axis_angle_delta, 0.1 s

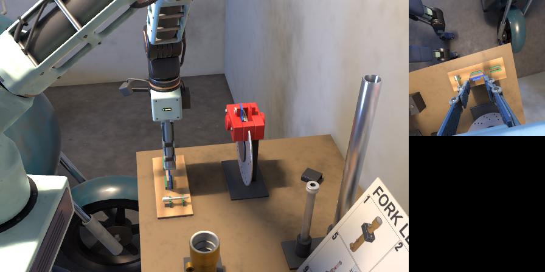R 377 -224 98, -1 0 -100, 98 20 -1, 40. Base. Camera -498 -380 810, 80 7 -60, 8 -100 -1

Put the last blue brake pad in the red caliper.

position: 0.0 0.0 -0.7
base: 0.0 0.0 0.0
